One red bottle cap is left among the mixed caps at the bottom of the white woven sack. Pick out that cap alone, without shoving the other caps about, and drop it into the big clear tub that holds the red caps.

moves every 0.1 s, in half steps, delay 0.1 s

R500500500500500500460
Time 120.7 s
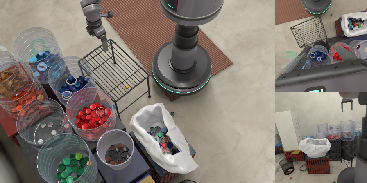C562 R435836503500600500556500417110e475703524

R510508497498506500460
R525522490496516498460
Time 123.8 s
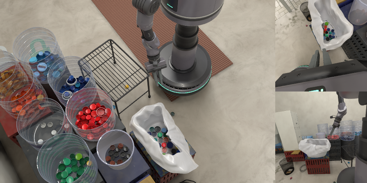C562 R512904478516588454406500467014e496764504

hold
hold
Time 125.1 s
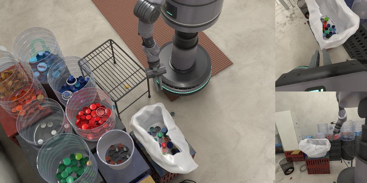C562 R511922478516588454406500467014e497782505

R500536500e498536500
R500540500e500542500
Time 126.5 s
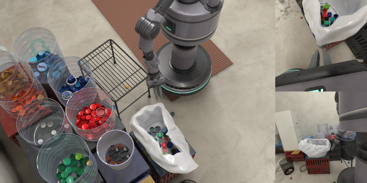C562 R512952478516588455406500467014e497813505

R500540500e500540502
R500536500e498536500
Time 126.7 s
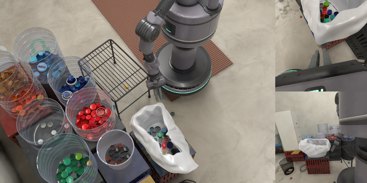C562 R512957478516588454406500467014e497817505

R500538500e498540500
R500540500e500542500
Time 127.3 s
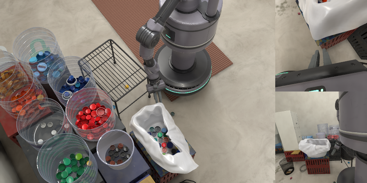C562 R512969478516588455406500467014e497830504

R498516500e496518498
R500508500
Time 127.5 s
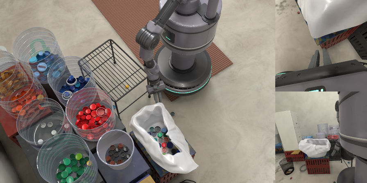C562 R512971478516588455406500467014e496832504

hold
R500502500
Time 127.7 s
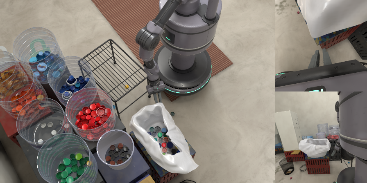C562 R512971478516588455406500467014e496832504

hold
hold
R508508479
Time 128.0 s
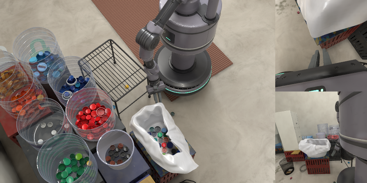C562 R512971478516588455406500467014e496832504

R514516457
R516518451
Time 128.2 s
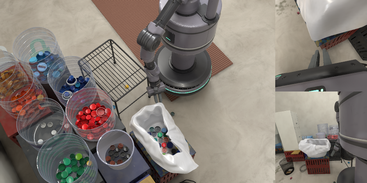C562 R513973473516588455406500467014e500833502

R516518455502500500500
R511518461
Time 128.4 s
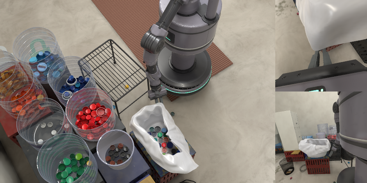C562 R515975468516588455406500467014e505835500

R509520469
R508522481
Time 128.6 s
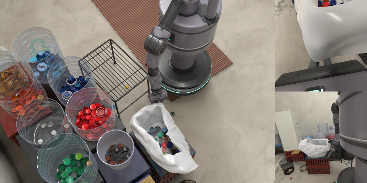C562 R516977464516588456406501467014e508838499

R503520490
R500504498
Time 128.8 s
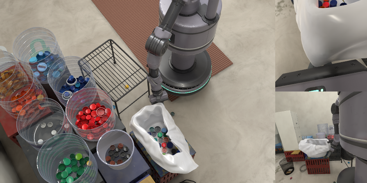C562 R516978464516588456406500467014e508838499

hold
hold
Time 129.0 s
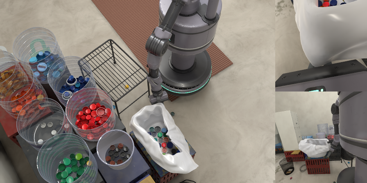C562 R516978464516588455406500467014e508838499

R500500500
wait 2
R500504500
R500508500
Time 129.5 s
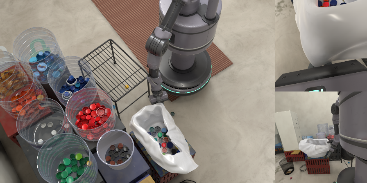C562 R516978464516588455406500467014e508838499

hold
R502508500502500500500
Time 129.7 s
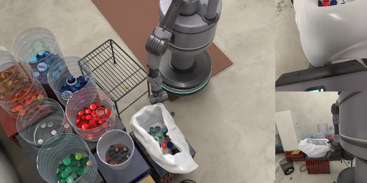C562 R516978464516588455406500467014e508838499

hold
hold
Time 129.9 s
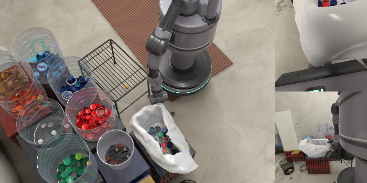C562 R516978464516588456406500467014e508838499

R501508508
R503508516
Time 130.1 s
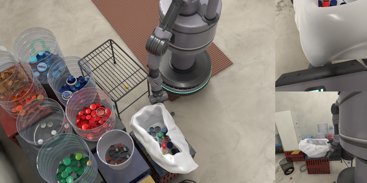C562 R516978464516588455406500467014e508838499

R504508530
R505508541502502500500
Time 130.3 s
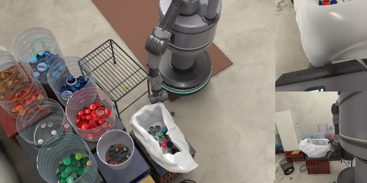C562 R516978466516588455406500467014e507838500

R506508545
R506508547
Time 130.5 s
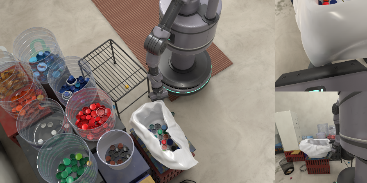C562 R516978471515588455405500468014e505838501

R506508547502502500500
R506508545
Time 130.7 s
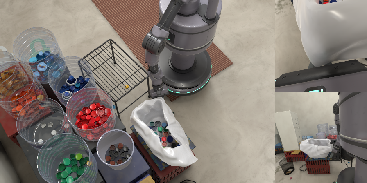C562 R517978476515588455405500468014e504838503

R504508545
R504508546
